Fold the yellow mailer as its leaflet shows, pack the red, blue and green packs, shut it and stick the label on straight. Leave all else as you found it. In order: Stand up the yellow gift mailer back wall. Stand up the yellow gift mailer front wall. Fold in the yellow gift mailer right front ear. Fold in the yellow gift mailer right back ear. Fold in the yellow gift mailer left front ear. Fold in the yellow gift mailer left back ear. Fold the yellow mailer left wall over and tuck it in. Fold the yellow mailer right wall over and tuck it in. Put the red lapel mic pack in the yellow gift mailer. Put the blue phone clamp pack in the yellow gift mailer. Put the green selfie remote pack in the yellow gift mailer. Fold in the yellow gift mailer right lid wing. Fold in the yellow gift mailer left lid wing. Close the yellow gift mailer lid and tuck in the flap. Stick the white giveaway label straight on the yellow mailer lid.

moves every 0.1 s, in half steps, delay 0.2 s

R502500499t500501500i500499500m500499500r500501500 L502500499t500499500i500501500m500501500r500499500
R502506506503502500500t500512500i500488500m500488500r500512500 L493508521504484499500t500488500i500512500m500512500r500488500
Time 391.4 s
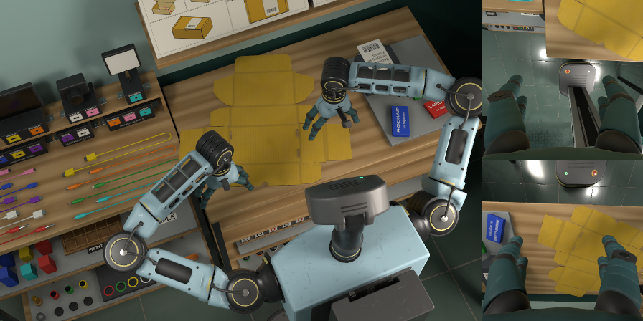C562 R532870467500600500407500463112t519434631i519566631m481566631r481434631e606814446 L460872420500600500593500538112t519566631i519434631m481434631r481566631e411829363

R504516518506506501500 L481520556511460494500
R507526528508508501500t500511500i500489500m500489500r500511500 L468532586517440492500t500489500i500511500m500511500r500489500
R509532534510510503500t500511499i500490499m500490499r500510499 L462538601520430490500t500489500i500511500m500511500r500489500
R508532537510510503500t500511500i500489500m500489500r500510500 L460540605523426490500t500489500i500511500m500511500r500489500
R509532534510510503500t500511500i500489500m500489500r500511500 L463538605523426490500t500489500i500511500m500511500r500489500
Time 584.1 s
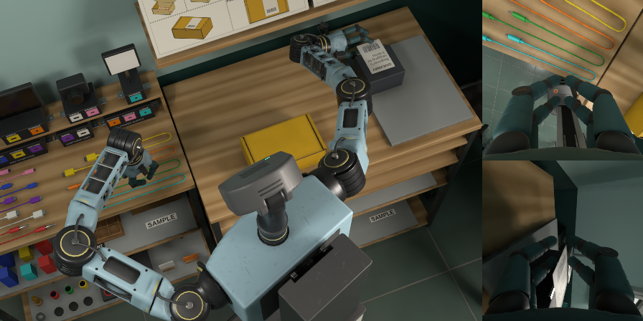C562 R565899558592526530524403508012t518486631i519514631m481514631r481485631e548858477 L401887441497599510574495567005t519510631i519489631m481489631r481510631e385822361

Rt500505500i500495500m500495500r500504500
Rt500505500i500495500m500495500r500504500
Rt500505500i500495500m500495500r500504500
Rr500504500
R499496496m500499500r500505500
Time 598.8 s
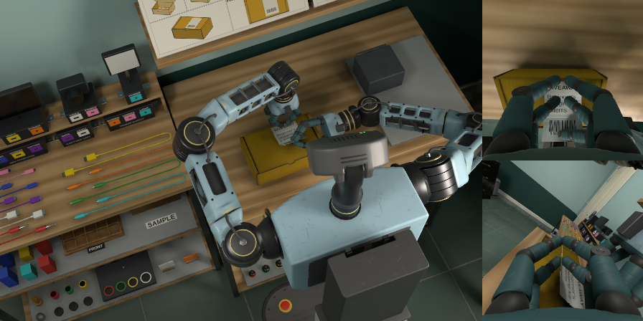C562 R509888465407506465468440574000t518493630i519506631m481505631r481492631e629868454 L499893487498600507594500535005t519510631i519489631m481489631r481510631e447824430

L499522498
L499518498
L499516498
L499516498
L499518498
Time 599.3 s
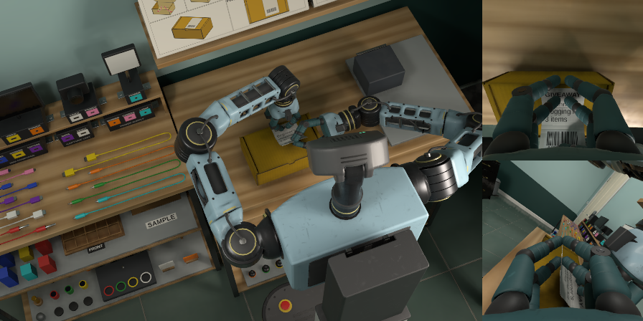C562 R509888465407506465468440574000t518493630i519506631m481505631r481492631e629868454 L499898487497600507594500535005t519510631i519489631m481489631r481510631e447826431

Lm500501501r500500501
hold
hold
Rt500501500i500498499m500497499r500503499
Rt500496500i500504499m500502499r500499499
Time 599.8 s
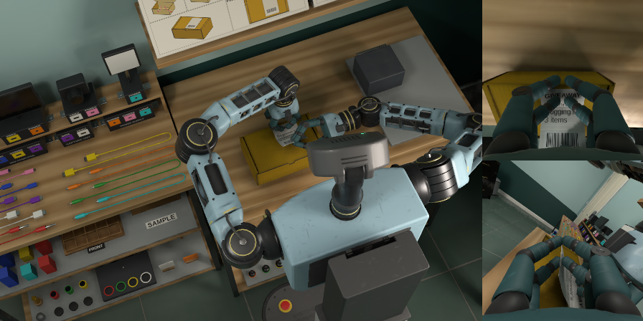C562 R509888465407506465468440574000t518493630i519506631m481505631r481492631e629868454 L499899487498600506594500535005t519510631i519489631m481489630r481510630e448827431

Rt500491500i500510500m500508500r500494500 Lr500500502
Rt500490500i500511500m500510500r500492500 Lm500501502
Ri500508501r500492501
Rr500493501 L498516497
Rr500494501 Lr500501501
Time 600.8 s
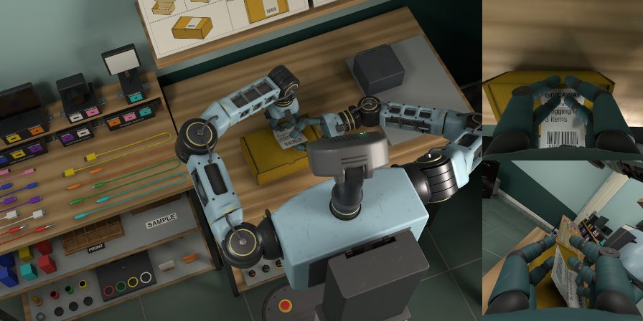C562 R509888465407506465468440573019t518483631i519517631m481516631r481483631e629868454 L499898487498600506594500535005t519510631i519489631m481490631r481510631e448827431

R504500482
R507500474r500498500 Lm500501500
R514500469r500497501
R518498465
R518500465r500495502 Lr500504502
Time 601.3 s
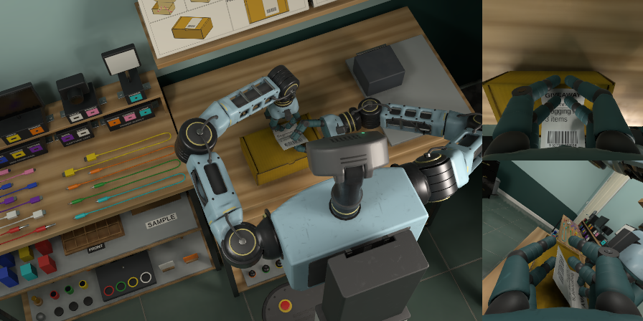C562 R510888463406507465469440574017t518484631i519516631m481516631r481485630e630868453 L499898487498600505594500535005t519510631i519489631m481490631r481510631e447827431

R513500474r500495502 Lm500496502r500505502
Rr500496501 Lm500495502r500506502
Rr500501500 Lr500507503
R498500501 Lm500494503
Rr500503499 Lm500493503r500508503
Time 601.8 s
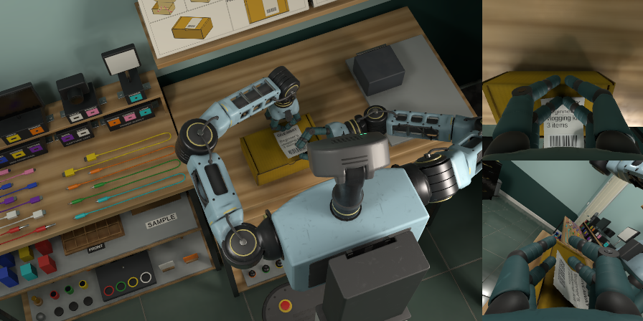C562 R513888457407506465468440573017t518484631i519516631m481516631r481481632e634867450 L500899487498600506594500535005t519510631i519489631m481493630r481507630e447827431

Lm500492504
Lr500509504
R498500501 Lm500491504r500510504
R497502502 Lm500490504
Lm500489504r500511504
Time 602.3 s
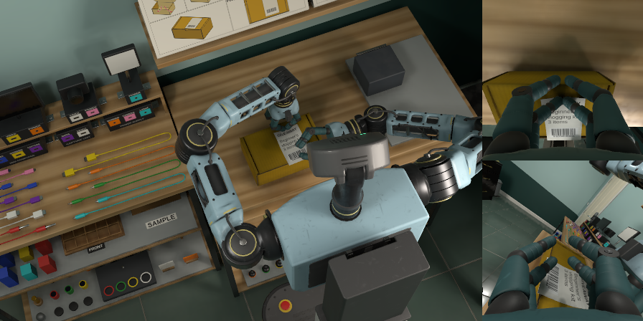C562 R513888457407506465468440574017t518484631i519516631m481516631r481484631e634867450 L500899487498600506594500535005t519510631i519489631m481493630r481507630e447827431

Lm500488505r500511505
Lm500487505r500512505
hold
Lm500486505r500513505
R501502492504502502500 Lm500485505r500514505
R504508479512504503500 Lr500515505
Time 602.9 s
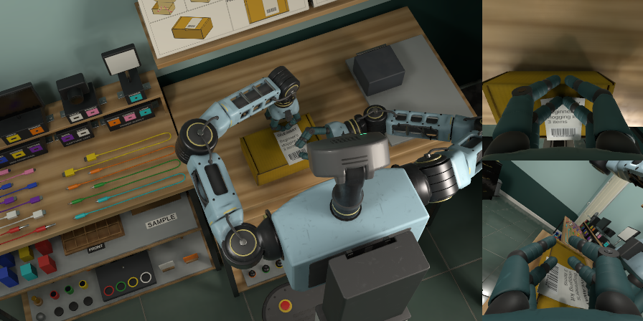C562 R513889458407506465468440574017t518484631i519516631m481516631r481484631e633867450 L500899487498600506594500535005t519510631i519489631m481493630r481507630e448827431

R506518472521506504500 Lm500484505r500516505
R506528469527510502500 Lm500483505
R503534478527512499500 Lm500483505r500517505
R500538487522512495500 Lm500482505
R498534497515508496500 Lr500517505
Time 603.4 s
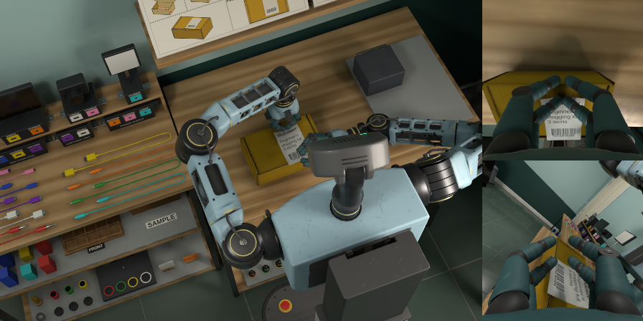C562 R514892453405508470473431567017t518484631i519516631m481516631r481484631e636867448 L500899487498600506594500535005t519510631i519489631m481492630r481508630e448827431

R495528504 Lm500482505r500517505
R495518509 Lm500482505r500518505
R494510512 Lm500482505
R493502511 Lm500482505
R495498507 Lm500482505
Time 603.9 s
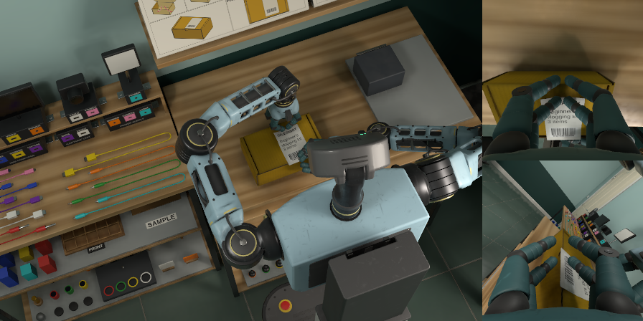C562 R514898454404512475475426562017t518484631i519516631m481516631r481484631e636868446 L500899487498600506594500535005t519510631i519489631m481491630r481509630e448827431

R497492502 Lm500482505
R498486501 Lr500518505
R498482501 Lm500481505
R498480501
R497480502 Lm500482505r500517505
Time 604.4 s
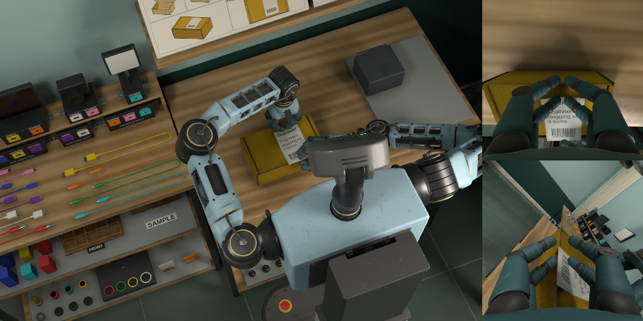C562 R513897455404513475474426562017t518484631i519516631m481516631r481484631e636868447 L500898487498600506594500535005t519510631i519489631m481490631r481510631e448827431

R495480507
R494480512
R492480516 Lr500516505
R493484513 Lm500484505
R493490508
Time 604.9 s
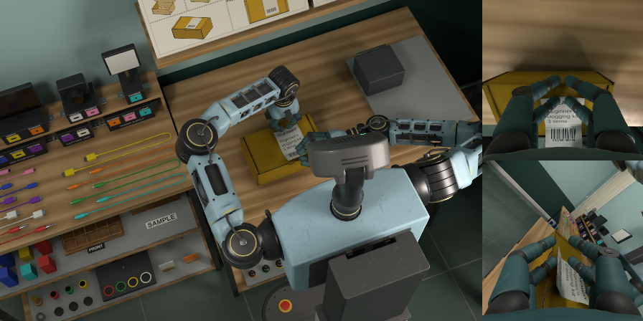C562 R513893456404513475474426562017t518484631i519516631m481516631r481484631e636866448 L500898487498600506594500535005t519510631i519489631m481489631r481511631e448827431

hold
Lr500515504
Lm500485504
hold
R498502501497500500500 L497508500
R497502502492500496500 L496490498
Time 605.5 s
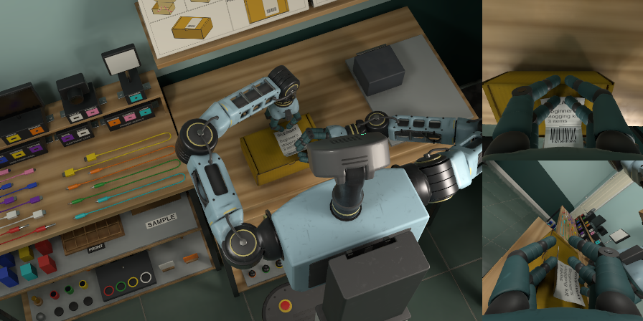C562 R512891458404513475474426562017t518484631i519516631m481516631r481484631e635866449 L500898487498600506594500535005t519510631i519489631m481489632r481511632e448827431

R498502504487500493500 L485480484r500514504
R497502502484500492500 L467480458501500502500m500489503e458472472
R497502500484500492500 L450484430500500500500m500505498r500495498
R497502500484500492500 L438494414m500512496r500488496
R497502502484500492500 L435500411m500513496r500488496
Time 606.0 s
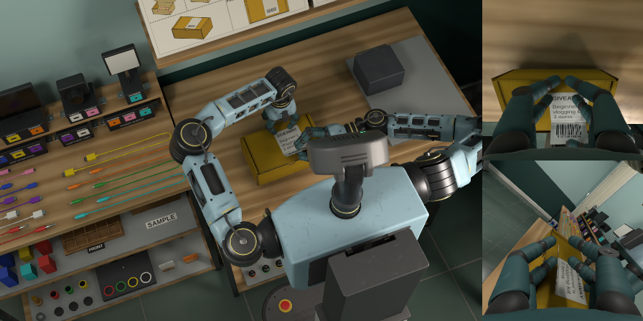C562 R512892459404514474472432568017t518484631i519516631m481516631r481484631e635865450 L496896483498600506594500535005t519510631i519489631m481476636r481524635e444825429

R497502502481500492500 L438504419497500500500r500492497
R497502502482500494500 L450510433
R498502501482500494500 L466514453
R498504504484500492500 L481520472
R498504504484500492500 L493522488r500499500
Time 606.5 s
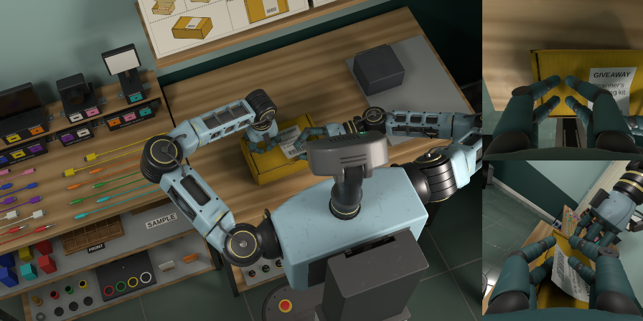C562 R511892460405516472469443576017t518484631i519516631m481516631r481484631e634864451 L484896467498600506594500535005t519510631i519489631m481489632r481511631e429822417

R500504503487500493500 L498520494
R500500500492500496500 L500512497
hold
R499500498
hold
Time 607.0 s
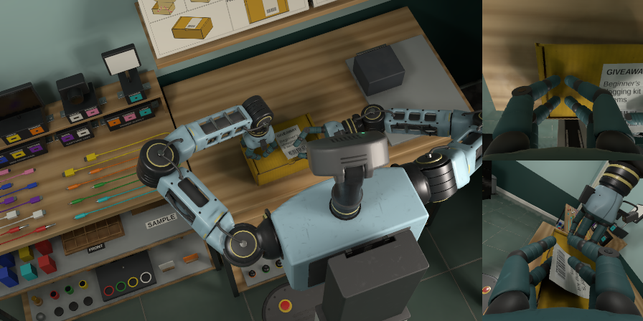C562 R511893460406517471466453581017t518484631i519516631m481516631r481484631e633863453 L482899464498600505594500535005t519510631i519489631m481489631r481511631e426823415

Lm500501500
R500498497504500502500
R502498496512500506500
R502496493522500508500
R501496492526500510500
R501494492527502512500
R502496493527502512500 Lr500499501
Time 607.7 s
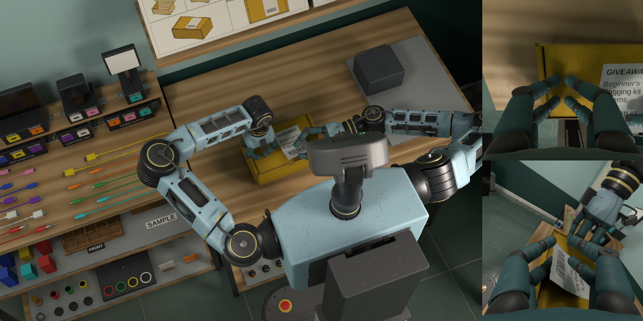C562 R511893460406516471467449579017t518484631i519516631m481516631r481484631e633864452 L482899464498600505594500535005t519510631i519489631m481489631r481511631e426823415

R502494493526500510500
R502496493526500510500 Lm500502501
R501496494522500508500
hold
Lm500502500
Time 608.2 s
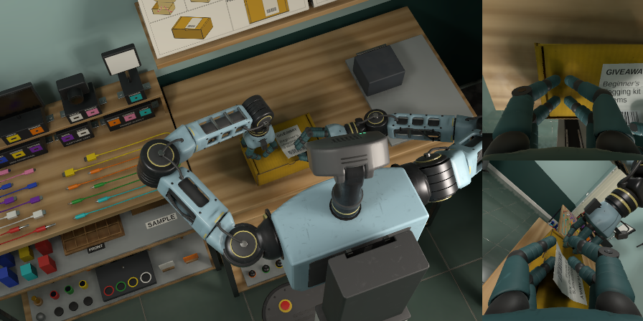C562 R512891459404514475473430566017t518484631i519516631m481516631r481484631e635865450 L482899464498600505594500535005t519510631i519489631m481489631r481510631e426823415

hold
hold
hold
R500500497
hold
hold
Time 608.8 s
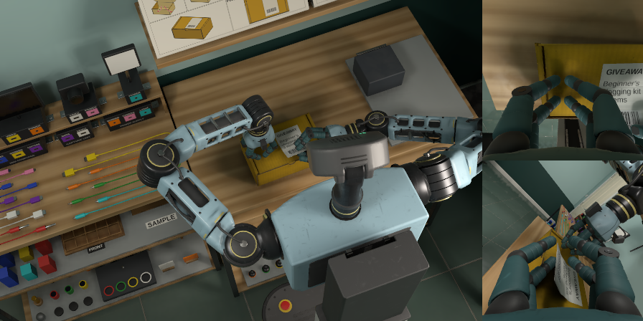C562 R512891459404513476475426562017t518484631i519516631m481516631r481484631e635865449 L482899464498600505594500535005t519510631i519489631m481490631r481510631e426823415

R500498497
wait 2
R499500498 Lm500502499
Rt500504500i500496500m500495500r500504500 Lr500500499
hold
Ri500496500r500504500
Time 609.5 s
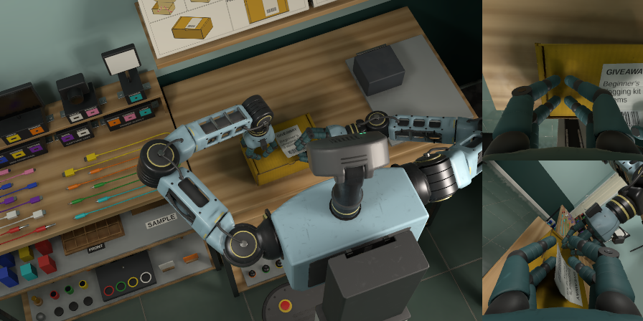C562 R512891458404513476475426562017t518484631i519516631m481516631r481484631e636865449 L482899464498600505594500535005t519510631i519489631m481490631r481510631e426823415

Rt500504500i500496500m500495500r500504500
Rt500504500i500496500m500495500r500504500 L499508498500500500500r500500501
Ri500496500m500495500r500504500 Lm500500501
Rt500504500i500496500m500495500r500504500
Rt500504500i500495500r500504500 Lm500499501
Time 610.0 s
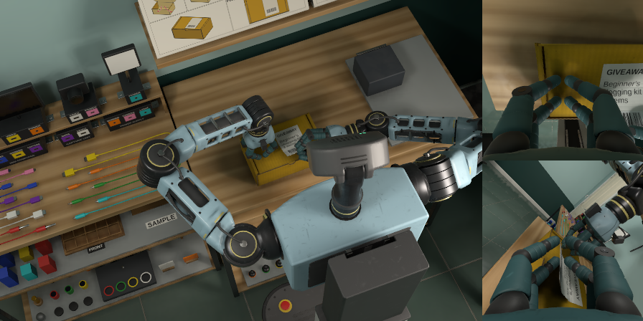C562 R512891458404513476475426562005t518489631i519511631m481509631r481489631e636865449 L482899464498600505594500535004t519510631i519490631m481491630r481511630e426823415

Rt500504500m500499500r500505500
Rt500500499i500498499m500497499r500502499
Rt500503498i500494496m500492496r500507496
Rt500501499i500496498m500494498r500504498
Rm500495498r500504498 Lm500498501
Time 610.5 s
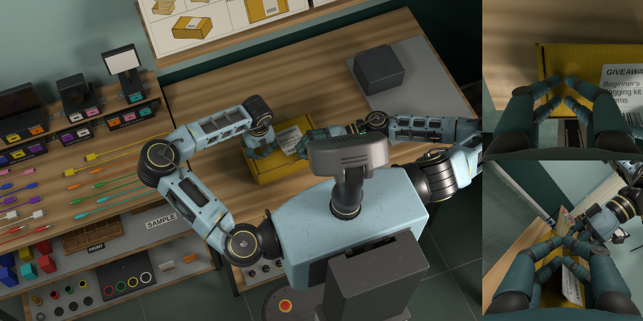C562 R512891458404513476475426562000t518493631i519507631m481507632r481493632e636865449 L482899464498600505594500535004t519510631i519490631m481491631r481510631e426823415

Ri500497499m500495498 Li500499500
R499498498 Lr500501501
R497490505489500496500
R493482511478500492500
R492476516471500489500 Lm500498501
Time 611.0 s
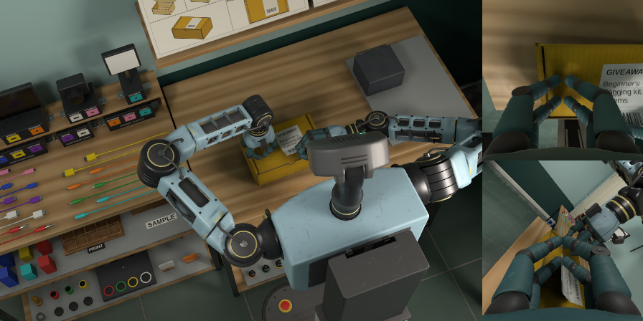C562 R512891458404513476475426562000t518493630i519506631m481506631r481492631e636865449 L482899464498600504594500535004t519510631i519490631m481490631r481510631e426823415

R492474519470500488500
R490476520473500488500 Li500501500m500497501
R490478520477500490500
R491482515484500492500
R495484509489500496500 Lr500501502
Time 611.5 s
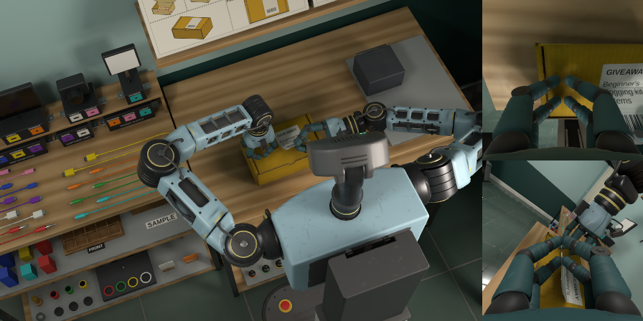C562 R511887462405515473470441575000t518493630i519506631m481506631r481492631e634862453 L482899464498600504594500535005t519510631i519489631m481490631r481510631e426823415

R497486502 Lr500502502
R497488500
R499490498
Li500499500m500497502
R500496497
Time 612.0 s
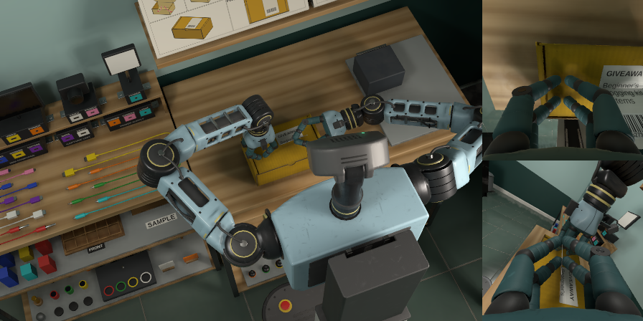C562 R510884464405516472468449579000t518493630i519506631m481505631r481492631e633860455 L483899464499600504594500535004t519510631i519490631m481490631r481509631e426823415

Lr500504502
hold
hold
R497496505491502495500 L499512498
R494492515480504490500 L499516498
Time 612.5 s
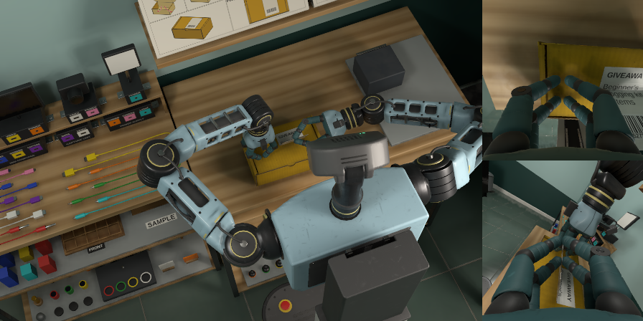C562 R510883464405516472468448579000t518493630i519506631m481505631r481492631e633860455 L482899464499600504594500535005t519510631i519489631m481490631r481509631e426823415

R490490523470506488500 Lr500505501
R490492526467506488500 Lr500505502
R490492526469506489500
R490494523474506490500 Lm500496502r500505502
R494494515482504494500
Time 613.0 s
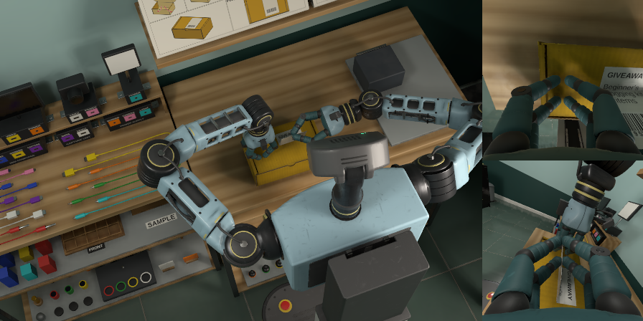C562 R508882467406518472467463587000t518493630i519506631m481505631r481492631e631859457 L482899464498600504594500535005t519510631i519489631m481490631r481510631e426823415

R496496508
R498498501
Lm500495502r500506502
hold
hold
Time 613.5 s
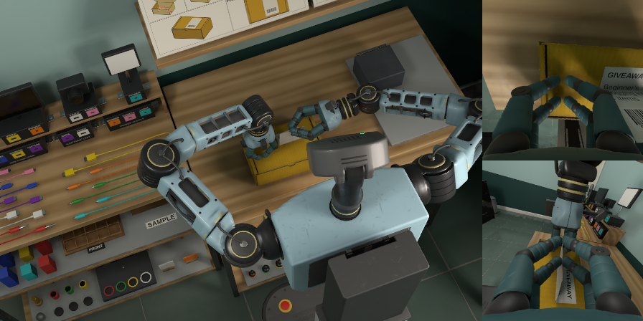C562 R507881471406518472468476592000t518493630i519506631m481505631r481492631e629858459 L482899464498600504594500535005t519510631i519489631m481490631r481510631e427823415

Li500500501r500506503
hold
R500496500 Lt500500501
R500494500 Lr500507503
R500492500e501486504 Li500501500
R499494498 Lm500495503
hold
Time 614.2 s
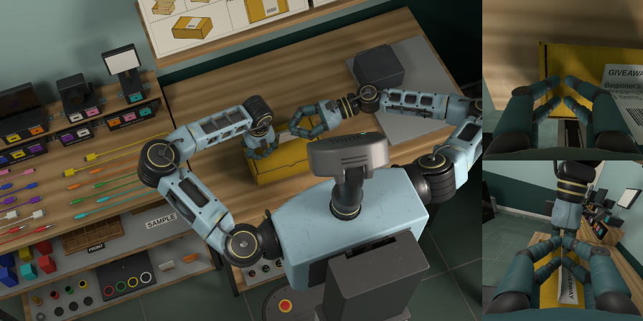C562 R507880471406518472468476592000t518493630i519506631m481505631r481492631e629858459 L483899464498600505594500535004t518510631i519489631m481490631r481509631e427823415

Lt500501500r500508503
hold
R500498500 Lr500508503
Li500499500m500494503
R500500497503500500500
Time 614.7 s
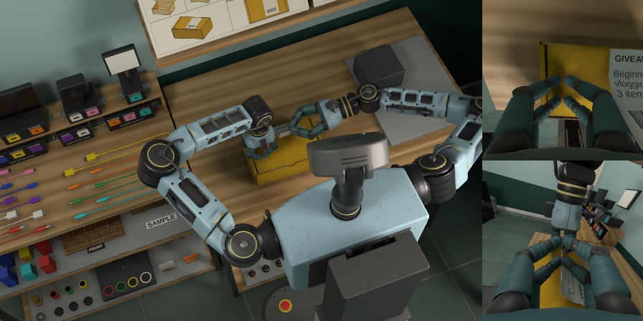C562 R507880471406518472468475592000t518493630i519506631m481505631r481492631e629856460 L482899464498600504594500535004t518510631i519490631m481490631r481510631e426823415

R500502487514502504500
R501504476527506509500
R504508469536506513500 Lm500493503r500509503
R508512468538502513500
R508518471537500512500
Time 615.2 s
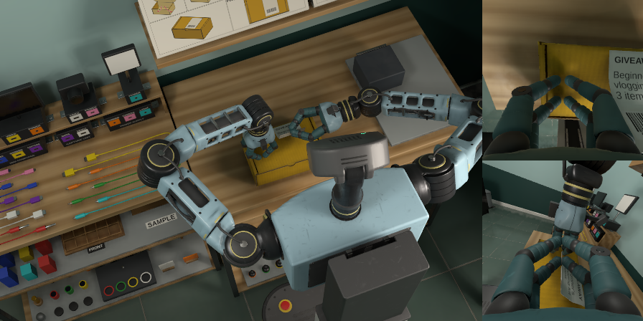C562 R508880468405518476471465589000t518493630i519506631m481505631r481492631e631856458 L482899464498600504594500535005t519510631i519490631m481490631r481510631e427823415

R507522474534500511500
R505526478529500508500
R505528481523500507500
R504524486517500505500 Lm500492503
R503522490511500504500 Lr500510504
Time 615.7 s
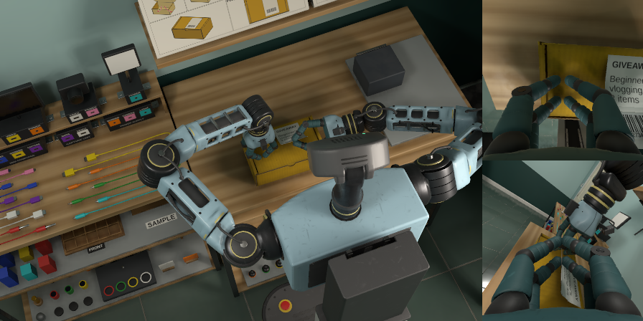C562 R509884463403515480475443578000t518493630i519506631m481505631r481492631e634860453 L482899464498600504594500535005t519510631i519490631m481490631r481510631e427823415

R499516496
R499512498
hold
hold
Lm500492503
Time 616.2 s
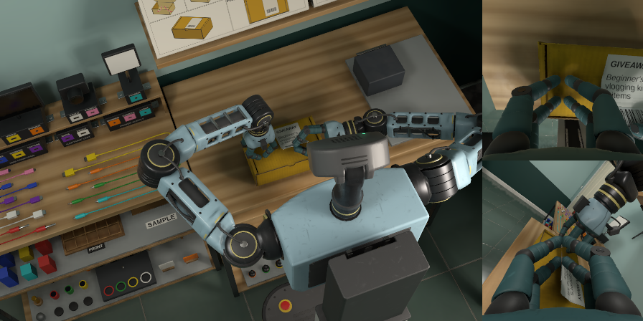C562 R510888461403514482477436573000t518493630i519506631m481505631r481492631e635863451 L483899464498600504594500535005t518510631i519489631m481490631r481509631e427823415

Lr500511504
hold
L497512500
L498496501r500512504
L499480508m500491503
L503472536504504502500r500511503
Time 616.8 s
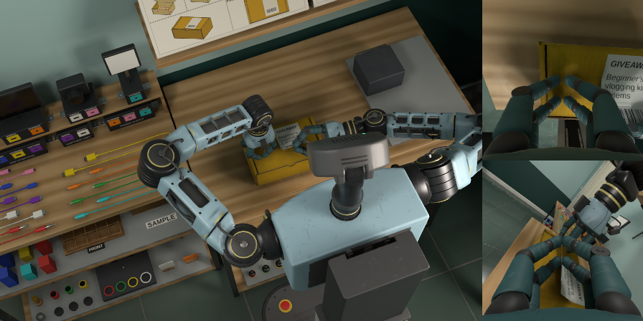C562 R510888461403514482477436573000t518493630i519506631m481505631r481492631e635863451 L482899464498600504594500535005t518510631i519489631m481490631r481509631e426823415

R499500498 L509470564504506502500m500501499r500501500
R500500497 L525480580504508502500m500506498r500493497
L540490580503508500500r500491497e561502551
L564498565m500505498
L580504549
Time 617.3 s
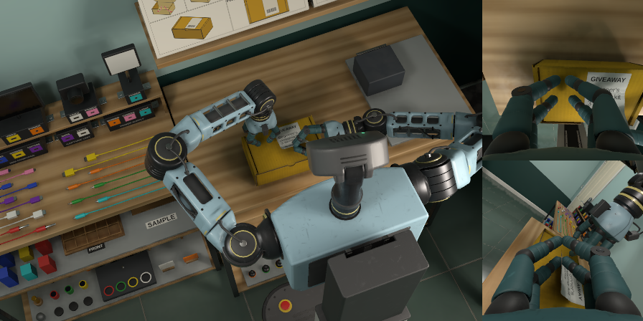C562 R510889461403514482477436573000t518493630i519506631m481505631r481492631e635863451 L485895475498600505595501532005t518511631i519489631m481486632r481516633e431823419

L579508532
L566512522
L540518512
L518522504
L504524499
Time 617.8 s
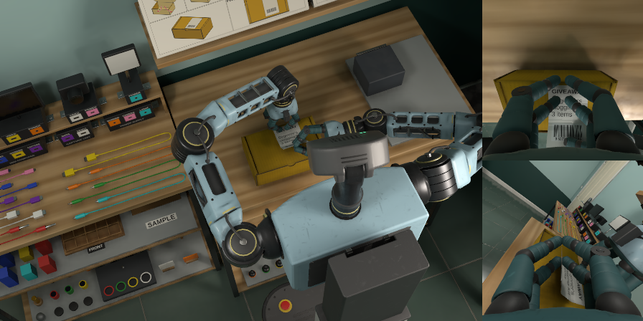C562 R510889461403514482477436573000t518493630i519506631m481505631r481492631e635863451 L499896485498600506595501530005t518511631i519489631m481489631r481511632e446824430

L500522497
L498518497
hold
hold
hold
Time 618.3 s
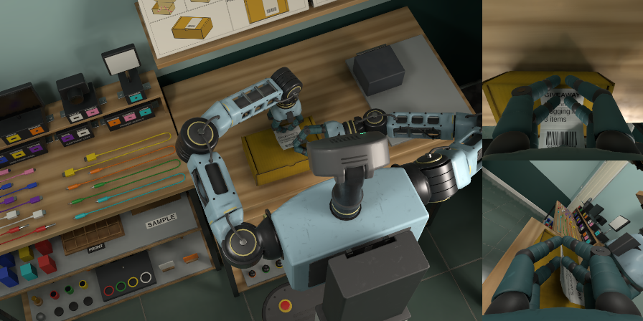C562 R510889461403514482477436573000t518493630i519506631m481505631r481492631e635863451 L501899486498600506595500530005t518511631i519489631m481489630r481510630e448826431

Lm500501501
hold
hold
Rt500501499i500498499m500497498r500503498
Rt500496500i500504500m500504499r500498499 Lm500500502
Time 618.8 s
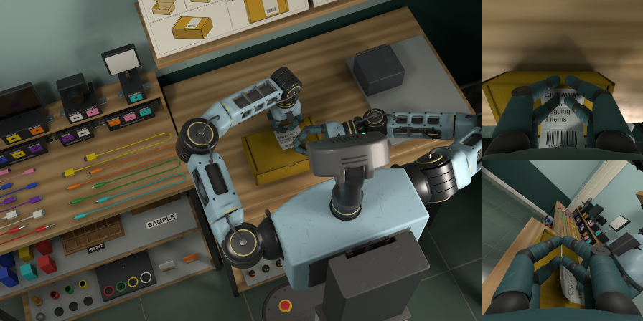C562 R510889461403514482477436573000t518493630i519506631m481505631r481492631e635863451 L501899486498600506595500530005t518511631i519489631m481490630r481510630e448827431

Rt500491501i500510501m500511500r500492500 Lr500500502
Rt500490501i500512501m500513501r500490501
Rm500510501r500490501
Ri500505500r500492500
Rr500493500
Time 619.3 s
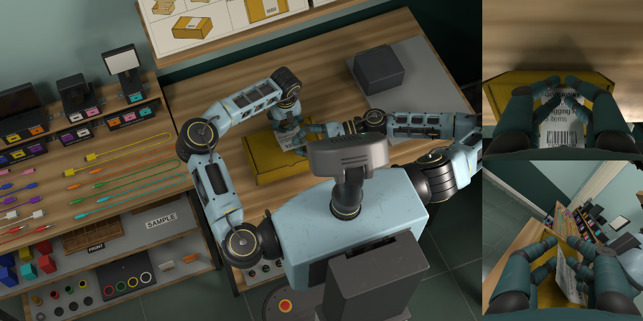C562 R510889461403514482477436573015t518484631i519515631m481515631r481486631e635863451 L501898486498600505595500530005t518511631i519489631m481490631r481510631e448826431

hold
hold
Rr500496501
Rr500497501
hold
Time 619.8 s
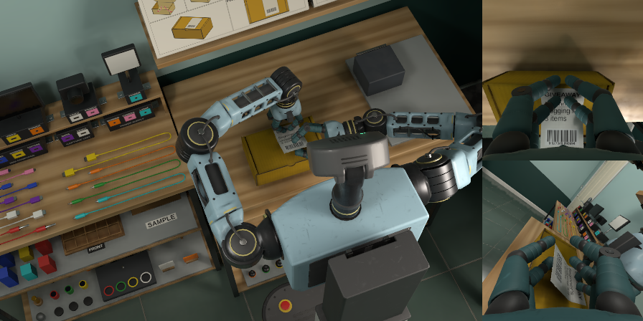C562 R510889462403514482477436573020t518482631i519518631m481518631r481480631e635863451 L501898486498600505595500530005t518511631i519489631m481490631r481510631e448826431

Rr500498501
Rr500499501 Lr500501500
hold
Rt500505500i500495500m500494500r500499500 Lm500499500
Rr500499500 Lm500499500
Rt500505500i500495500m500494500
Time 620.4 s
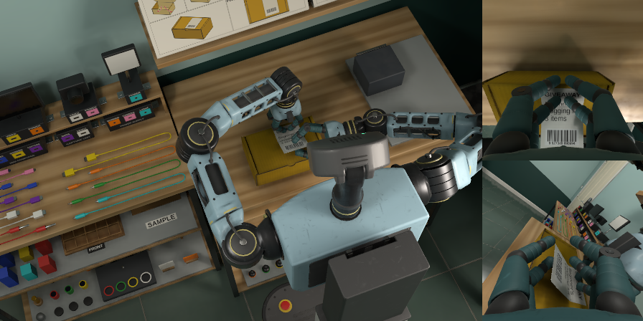C562 R510889461403514482477436573020t518482631i519518631m481518631r481480631e635863451 L501898486498600505595500530005t518511631i519489631m481490631r481511631e448826431

Rt500505500i500494500m500494500 Lm500499501
Rt500505500i500495500m500494500
Rt500505500i500495500m500494500
Rt500506500i500494500m500494500
Ri500494500 Lr500501502
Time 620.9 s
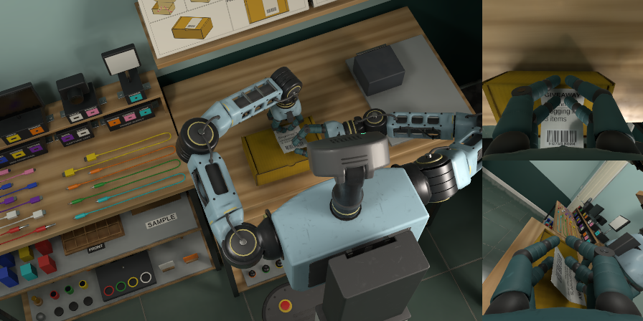C562 R510889461403514482477436573005t518490631i519511631m481510632r481480631e635863451 L501899486498600505595500530005t518511631i519489631m481490631r481510631e448827431

Rt500502499i500497498m500496498r500504499
Rt500502498i500496497m500496497r500506498
Rt500504498i500494497m500494497r500508498 Lm500500502
Rm500496499
Rt500504499
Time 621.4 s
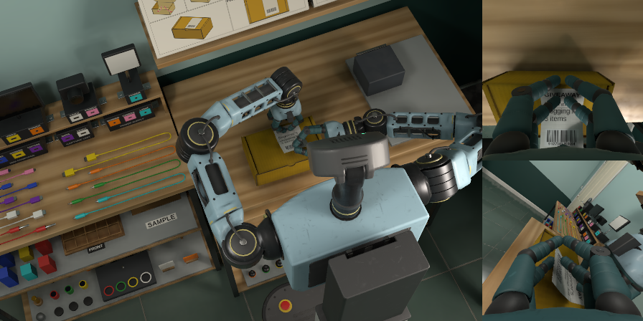C562 R510889461403514482477436573000t518494631i519507631m481503630r481482631e635863451 L501898486498600506595500530005t518511631i519489631m481489631r481510631e448827431

hold
Lm500499501
hold
hold
Rt500503499i500495498
